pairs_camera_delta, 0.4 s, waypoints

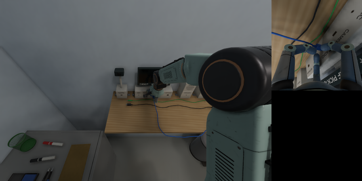R 135 46 732, 0 46 89, 0 -89 46, 18, tips 0 -10 125, 18 10 132, -18 10 133. Base. Head 0 44. Camera 591, 0 -72 -70

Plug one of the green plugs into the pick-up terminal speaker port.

position x=-23 y=-4 z=-31 rotation rx=-2.3 ry=-7.9 rz=-8.0 grip=+11 thumb thumb_x=+0 thumb_y=-12 thumb_z=+7 index index_x=+2 index_y=+1 index_z=+0 middle middle_x=-2 middle_y=+1 middle_z=+0
